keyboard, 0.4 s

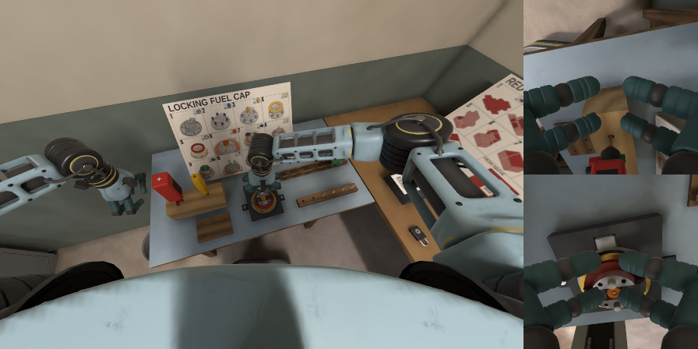R 0 586 280, 0 100 0, 100 0 10, 12, tips 19 -15 109, 19 14 109, -19 14 109, -19 -14 109. L -380 521 211, 0 100 0, -9 0 100, 16, tips 19 16 109, 19 -16 109, -19 -16 109, -19 16 109. Base. Head 0 60. Camera 635, 0 87 50, 100 0 0

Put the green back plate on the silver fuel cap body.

R> r27 L> x1
